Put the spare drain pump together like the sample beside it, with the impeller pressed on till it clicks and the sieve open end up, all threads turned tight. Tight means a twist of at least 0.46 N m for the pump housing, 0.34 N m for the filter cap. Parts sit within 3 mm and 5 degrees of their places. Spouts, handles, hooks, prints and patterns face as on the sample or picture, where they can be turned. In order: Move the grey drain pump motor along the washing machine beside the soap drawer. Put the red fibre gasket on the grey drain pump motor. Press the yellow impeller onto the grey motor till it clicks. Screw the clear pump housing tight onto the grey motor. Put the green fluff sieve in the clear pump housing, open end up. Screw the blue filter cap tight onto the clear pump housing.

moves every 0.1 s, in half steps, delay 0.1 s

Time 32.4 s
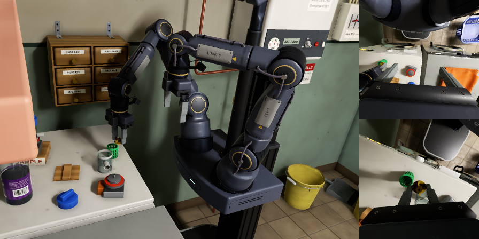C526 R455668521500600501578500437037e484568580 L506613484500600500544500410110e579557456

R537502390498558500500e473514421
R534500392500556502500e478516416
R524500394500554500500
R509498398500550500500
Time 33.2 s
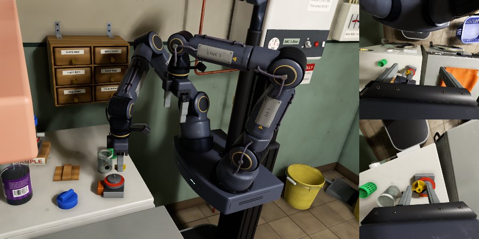C526 R462669479500600501517500401037e477575547 L506613484500600500544500410110e579557456

R490502488500504500500
hold
hold
hold
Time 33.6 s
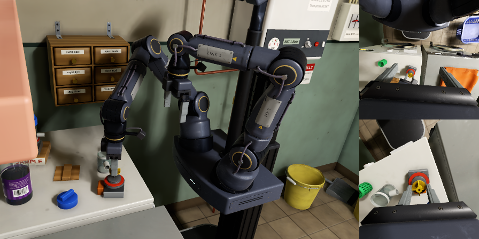C526 R459669475500600500512500401037e476577544 L506613484500600500544500410110e579557456

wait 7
R500500502
R500502502
R500504502
R500506502
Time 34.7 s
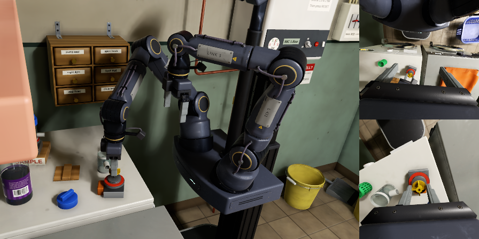C526 R459670475500600500512500401037e475577544 L506613484500600500544500410110e579557456

R500510502
R502514502500498500500
R502518502
R502518502
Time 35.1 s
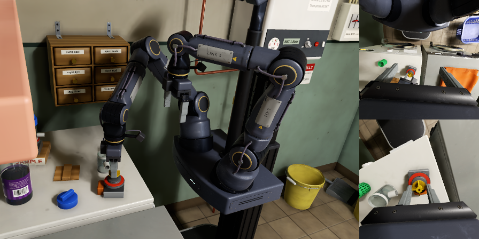C526 R459672475500600500513500401037e475578543 L506613484500600500544500410110e579557456

R502518502
R502518502
R502518500
R502522500
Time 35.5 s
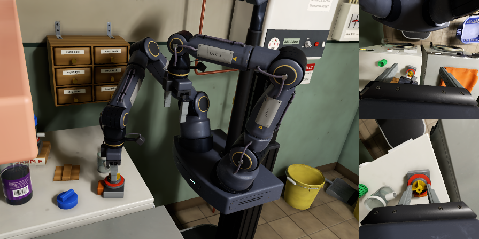C526 R458675475500600500513500401037e474579542 L506613484500600500544500410110e579557456

R502526502
R502528502
R502530502
hold
hold
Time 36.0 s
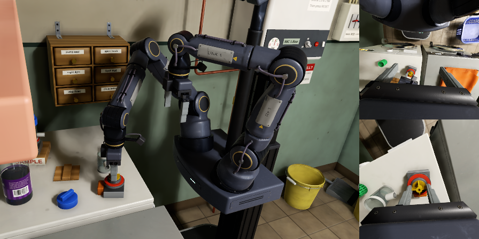C526 R458675475500600500513500401037e474579542 L506613485500600500544500410110e579556456

R502524502
R502520502
R502512502
R502502502
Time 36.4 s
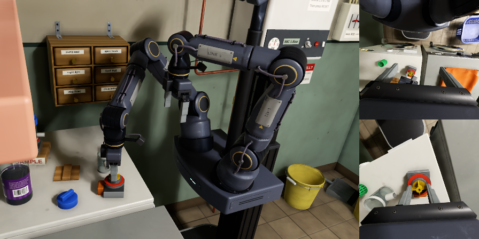C526 R459675475500600500513500401037e474579542 L506613484500600500544500410110e579557456

R502498502
R502492502
hold
hold
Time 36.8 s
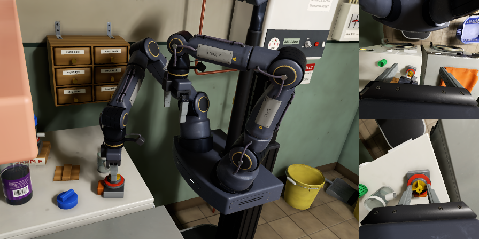C526 R458675475500600500513500401037e474579542 L506613484500600500544500410110e579557456

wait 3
R500496500
R500498500
hold
R502498502
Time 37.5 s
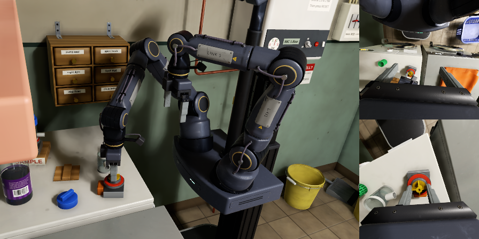C526 R458675475500600500513500401037e474579542 L506613484500600500544500410110e579557456

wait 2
R502498502500500500540
R502498502500500500540
R502498502500500500540
R502498502500500500540
R502498502500500500540
R502500502500500500527
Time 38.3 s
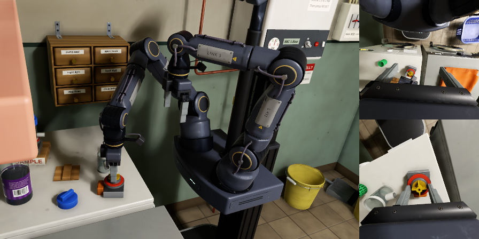C526 R458675475500600500513500401060e474579542 L506613484500600500544500410110e579557456

hold
hold
hold
hold
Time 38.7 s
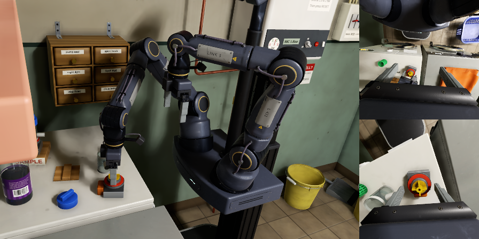C526 R458675475500600500513500401080e474579542 L506613484500600500544500410110e579557456

R502494500
R502488502500502500500
R499478508500512500500 L498504500500498498500
R493470517500526500500 L494514497503494494500
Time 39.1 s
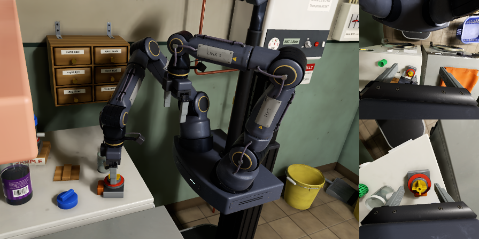C526 R458674475500600500512500401080e474579543 L506613484500600500544500410110e579557456

R487470530500544500500 L485530492506486489500
R484474542500564500500e514478530 L476548486511476483500
R480482552500582500500e515478533 L462564482515466478500
R477490557502590500500 L455576479520462475500
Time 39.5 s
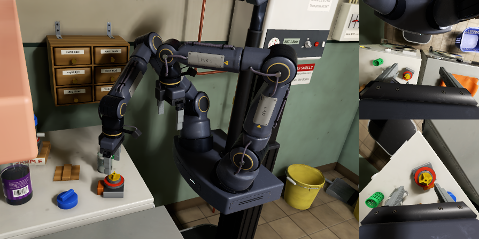C526 R455668483500600500467500406080e478573549 L501623481511599509558500419110e570556459

R475496559502592500500 L451584477522460473500
R475498559500592500500 L451586475524458473500
R475500559500594500500 L447586476528456476500
R477500559500594500500 L447584478530456478500
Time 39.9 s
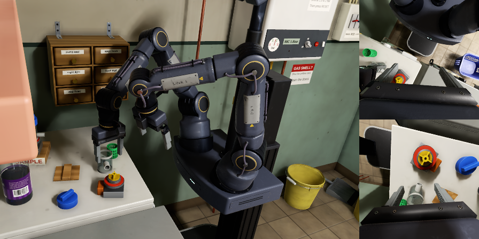C526 R450668494501600500421500439080e481570553 L491638477523593528577500436110e555557462

R478498555500590502500 L445584478531456482500
R480498550500578500500 L445582478533458485500
R484498540502562500500 L443584477534458487500
R490498527502542500500e501498510 L441582477534458489500
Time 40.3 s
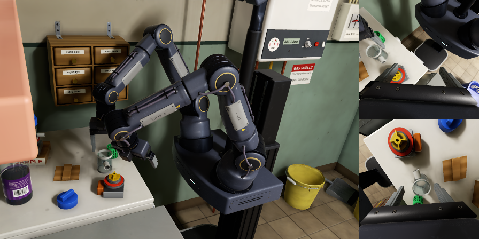C526 R444668506500600500400500500080e485566557 L478658471521578559594500466110e529570454

R496498514500524500500 L439580477536456491500
L439578475535456495500
R502498502 L441574475535460499500
L447566478530464500500
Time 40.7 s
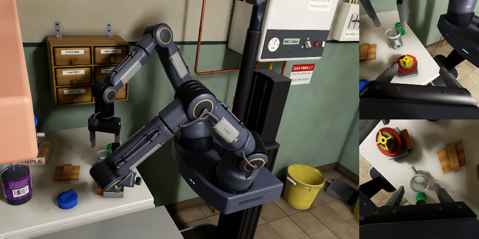C526 R443668507500600500401500510080e485566559 L465675466503560580600500496110e517587441

L458552484524470502500
L471534490516480502500
L484516496510490501500e487528490
L494506499
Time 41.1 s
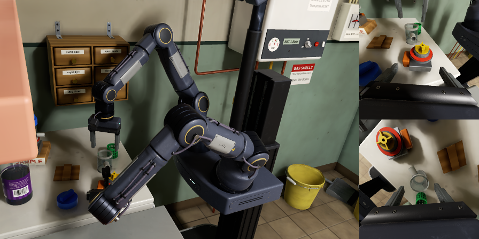C526 R444668507500600500401500510080e485566559 L458683463490549587599500511110e514596435

hold
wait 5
L502498502
L501498504
hold
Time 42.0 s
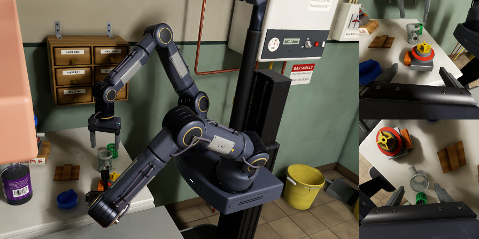C526 R444668507500600500401500510080e485566559 L458683463490548587599500512110e512598435

hold
hold
R502504500 L499500504
R502510500 L499504510
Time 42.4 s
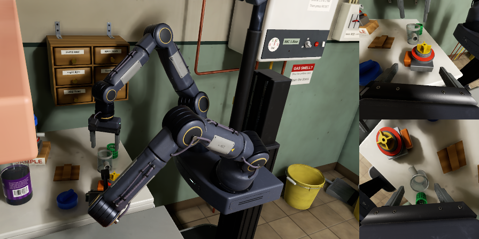C526 R443668507500600500401500510080e485566559 L458683463490548587599500512110e512598435

R500520500 L497508518
R500526500 L498512524
R500528502 L498514528
R502526502 L498516530
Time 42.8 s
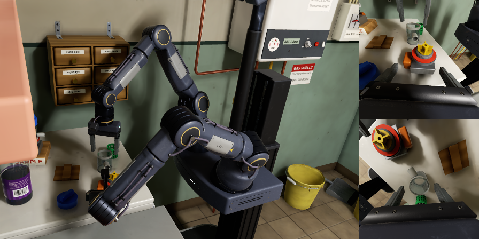C526 R443673507500600500401500510080e483568557 L457686468490548587599500512110e511599436

R502522502 L498514530
R502514500 L498512524
L500506516
L501504510
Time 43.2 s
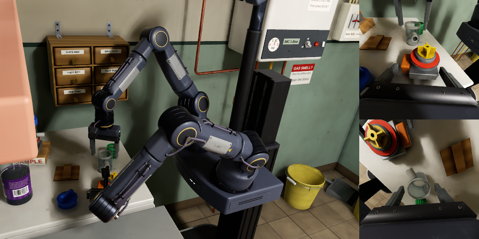C526 R443676507500600500401500510080e482569555 L456688472490548587599500512110e510600437

hold
L502500502
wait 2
R502498500500500500460 L502498500500498500460
R502500500500500500460 L502498500500498500460
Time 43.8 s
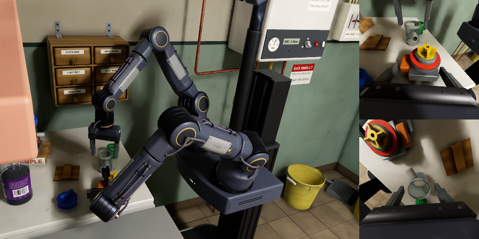C526 R443676507500600500401500510080e482569555 L456689473490548587599500512110e509600438

R502500502500500500460 L502498500500500500460
L500498500500500500460
R502498502500500502460 L502498502500500500490
R502498500500500502460 L502498502500500500490
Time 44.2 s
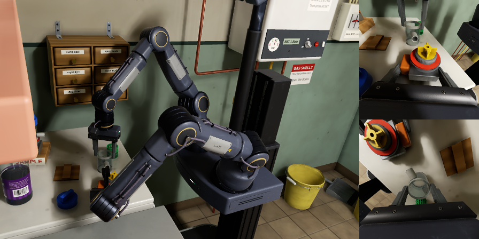C526 R443676507501600500401501510057e482569555 L456689473489548587599500513093e509600438

R502498500500500500490 L502498502500500500490
R502498500500500500490
R502494500500500500490
R502488500
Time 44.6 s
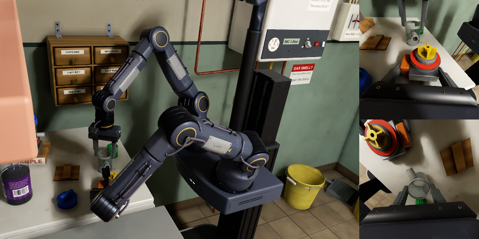C526 R443676507500600500400500510057e482569555 L456689473489548587599500513093e509600438

R502480500500492500500
R502472498500478500500
R505466493500458500500
R508468489500438500500
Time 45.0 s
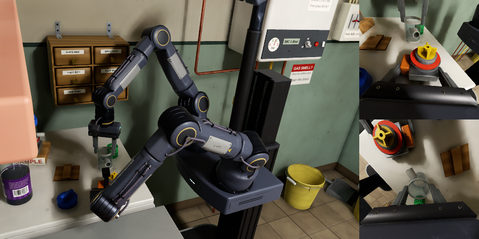C526 R443672507500600500400500500057e483568557 L456689473489548587599500513093e509600438

R508472487500424500500
R508474485500414500500
R511476483500408500500
R510478485500406500500
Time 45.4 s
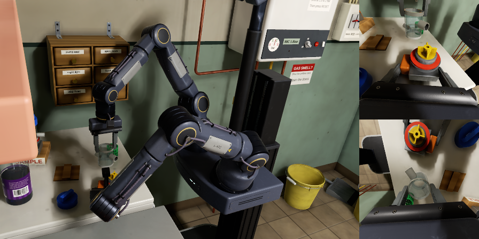C526 R445666503500600500421500439057e483568560 L456689473489548587599500513093e509600438

R509478483500406500500
R509476483500406500500e482510511
R511478483500404500500
R510480485500404500500
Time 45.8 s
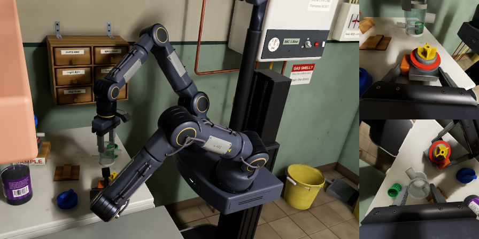C526 R447662500500600500468500405057e481568562 L456689473489548587599500513093e509600438

R511482483500406500500
R509482483500406500500
R510484485500406500500
R511486483500404500500
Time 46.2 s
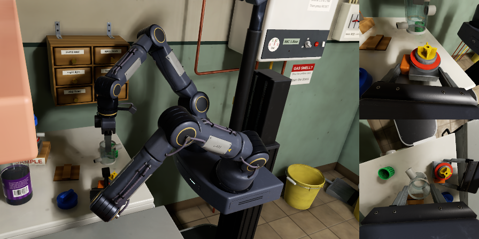C526 R448658497500600500534500406057e479570563 L456689473489548587599500513093e509600438

R511488483500404500500
R509490483500406500500
R511488483500406500500e478520501
R511488483500406500500
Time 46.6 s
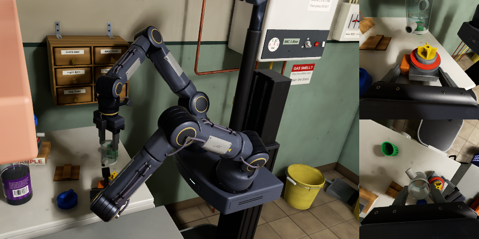C526 R450656492500600500590500456057e475573563 L456689473489548587599500513093e509600438

R510488485500406500500
R508488485500404500500
R509488483500404500500
R511488483500404500500
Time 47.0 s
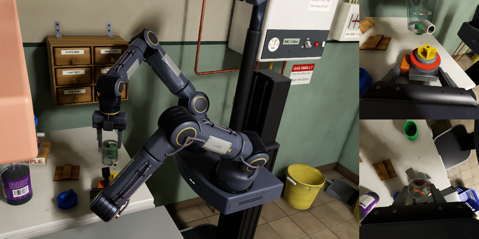C526 R452654489500600500599500514057e472576563 L456689473489548587599500513093e509600438

R511488483500404500500
R511490483500406500500e477524493
R509492483500406500500e475526492
R511494483500404500500e477524493
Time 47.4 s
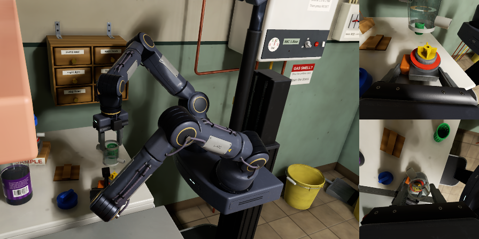C526 R454652486500600500568500573057e468579562 L456689473489548587599500513093e509600438

R510494485500406500500e481522489
R510496485500406500500e481524489
R509500483498406500500
R511500483498406500500
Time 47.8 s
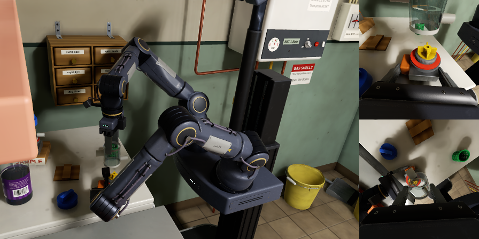C526 R455651482500600500507500600057e464584560 L456689473489548587599500513093e509599438

R511500483500406500500
R510498485500406500500
R508500485500406500500e482530483
R508500485498408500500e482530483
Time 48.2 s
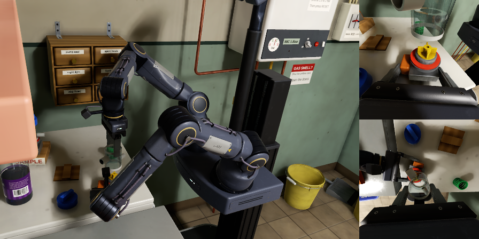C526 R457651479500600500443500582057e461589557 L456689473489548587599500513093e509599438

R510502485500416500500e484528484
R510504487500428502500
R507506491500448502500
R505506497500468500500
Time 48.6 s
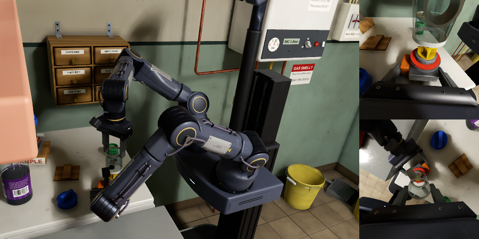C526 R458652476500600500408500538057e458594554 L456689473489548587599500513093e509599438

R502502498500486500500
R502500500500494500500
hold
hold
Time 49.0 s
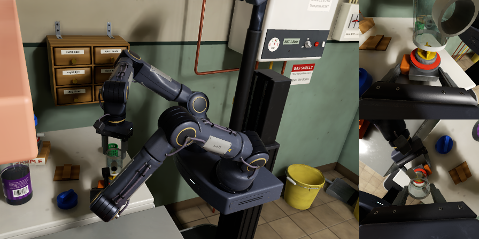C526 R459653475500600500404500529057e458595553 L456689473489548587599500513093e509600438

hold
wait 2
R502500502
R502504502
R502506502
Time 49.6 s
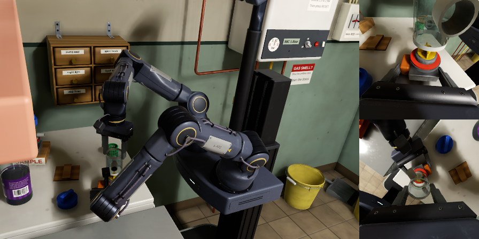C526 R459653475500600500404500529057e458595553 L456689473489548587599500513093e509600438

R502512500
R502518502
R502524502
R502526502
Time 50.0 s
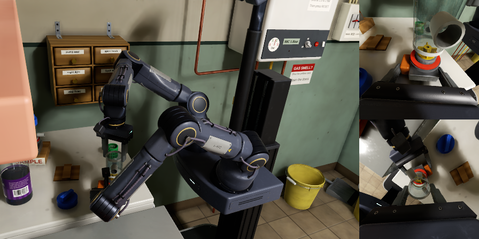C526 R459656475500600500404500529057e457596553 L456689473489548587599500513093e509600438

R502524500
R502518500
R502510502
R502506502
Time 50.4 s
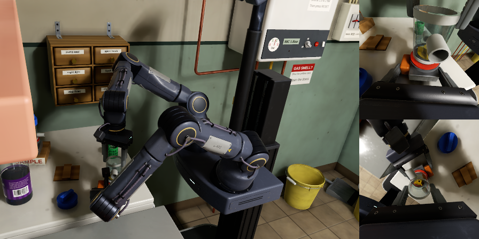C526 R459661475500600501404500529057e456598553 L456689473489548587599500513093e509600438

hold
hold
R502504500500512500500
R502504500500526500500
R502504502500548500500
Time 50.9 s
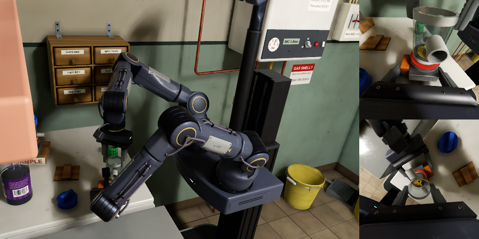C526 R459661475500600500405500532057e456598553 L456689473489548587599500513093e509600438

R502504502500570500500e504492499
R502504502500590500500
R502504502500602500500
R502504502500610500500
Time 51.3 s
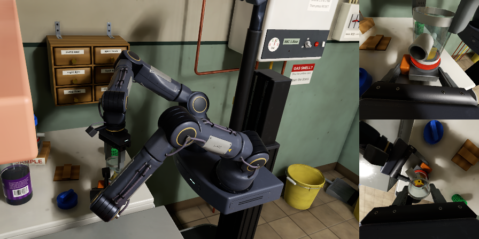C526 R459661475500600500435500576057e458594553 L456689473489548587599500513093e509600438

R502504502500610500500e515480494
R502504502500610500500
R502504502500612500500
R502504502500612500500e515482492
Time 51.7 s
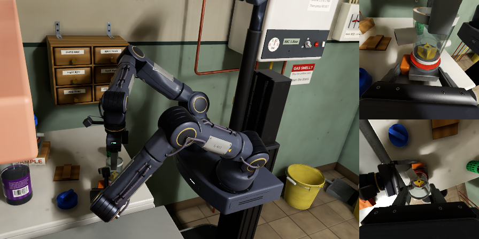C526 R459661475500600499497501600057e461590553 L456689473489547587599500513093e509600438

R502504502500608500500
R502504502500610500500
R502504502500610500500
R502504502500608500500
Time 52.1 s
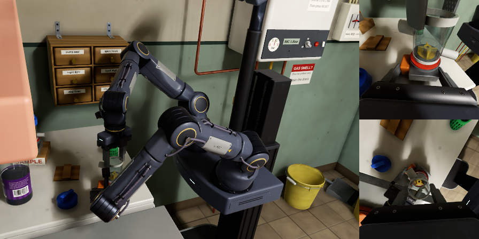C526 R459662475500600499569500572057e465585552 L456689473489547588599500513093e509600438

R502504502500612500500e516484488
R502504502502610500500
R502504502500610500500
R502504502500612500500
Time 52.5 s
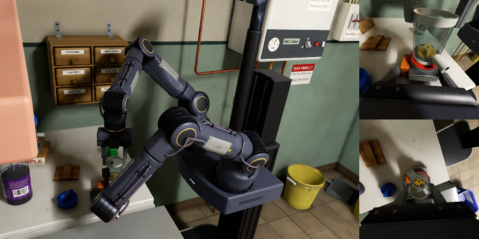C526 R459662475500600500600500494057e470580549 L456689473489547588599500513093e509600438

R502504502500610500500
R502504502500610498500
R504504503500612498500
R504504503500610500500e516490486
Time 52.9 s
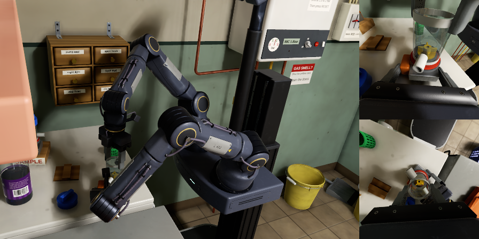C526 R459662475499600500573500432057e475576548 L456689473489547588599500513093e509600438

R504504503500610498500
R504504503500612498500
R504504503500612500500
R504504503500612500500
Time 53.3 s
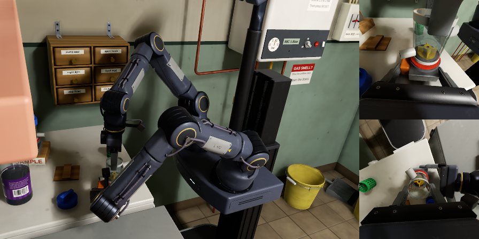C526 R459662475500600500505500400057e479574545 L456689473489547588599500513093e509600438

R504504503500610500500
R502504502498610500500
R502504502500610500500e518494485
R502504502500612500500
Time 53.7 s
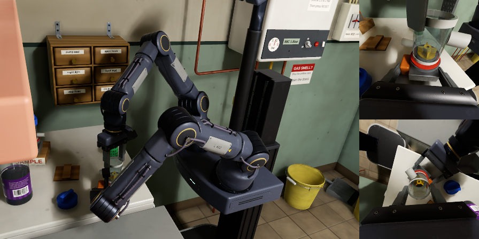C526 R459662475500600500433500425057e484571542 L456689473489547588599500513093e509600438

R502504502500608500500
R502504502500598500500
R502504502500586500500
R502504502500564500500
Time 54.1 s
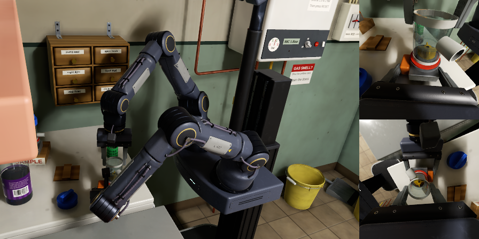C526 R459662475500600500400500499057e490569538 L456689473489547588599500513093e509600438

R502504502500540500500
R502504502500520500500
hold
hold
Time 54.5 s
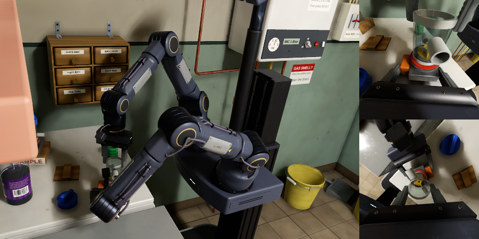C526 R459662475500600500403500523057e492568538 L456689473489547588599500513093e509600438

R502504502500500500513
hold
hold
hold
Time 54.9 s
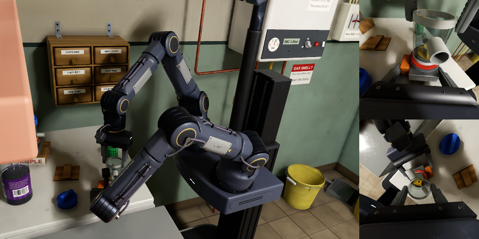C526 R459663475500600500403500524068e492568538 L456689473489547588599500513093e509600438

hold
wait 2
R502496500500492500500
R504496501500478500500
R504496503500456500500
